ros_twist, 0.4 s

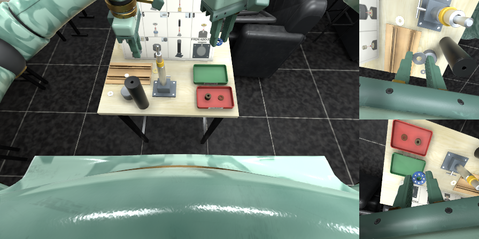R 470 -103 1045, -1 -1 -100, -47 88 0, 24. L 514 138 965, 0 1 -100, -100 2 0, 24. Base. Head 0 69. Camera 133 0 1320, 36 0 -93, 0 -100 0

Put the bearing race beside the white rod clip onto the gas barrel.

right_twist: {linear: {x: 0.000, y: 0.000, z: 0.000}, angular: {x: 0.00, y: 0.00, z: 0.00}}
right_gripper: {position: 0.019}
left_twist: {linear: {x: -0.056, y: -0.142, z: 0.122}, angular: {x: -0.01, y: 0.00, z: 0.00}}
left_gripper: {position: 0.019}
cmd_vel: {linear: {x: 0.000, y: 0.000}, angular: {z: 0.000}}
head: {pan: 0.00, tilt: 0.00}
